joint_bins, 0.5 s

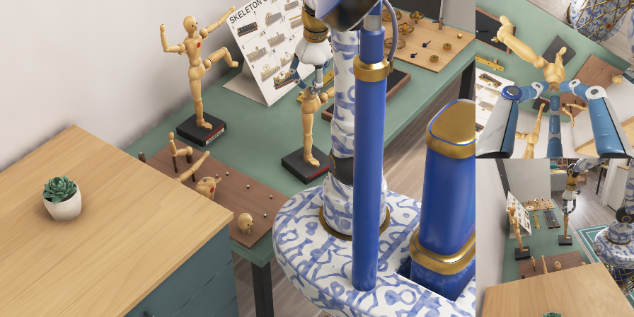R joints 38 1 -5 120 6 54 -131, 355 -230 1017, 10 0 -99, 9 100 1, 20, tips 0 -19 146, 15 9 145, -15 9 145. Torso joints 510. Base. Camera -543 1024 2121, 52 -55 -65, -77 -63 -8

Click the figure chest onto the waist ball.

113 118 139 116 122 151 170 110 128 116 128 138 134 128 117 134 128 128 128 128 128
